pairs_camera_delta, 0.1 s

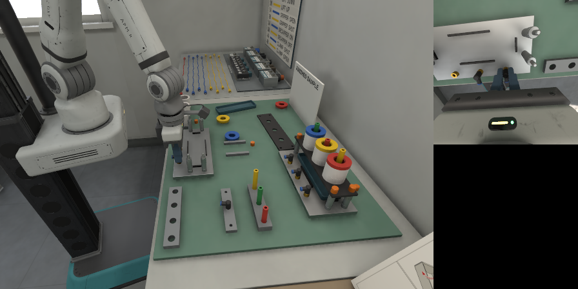R -113 35 688, 4 80 60, 8 59 -80, 11. Base. Camera 1302, -3 -80 -59

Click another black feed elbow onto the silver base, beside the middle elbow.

position x=+0 y=+0 z=+0 grip=+15
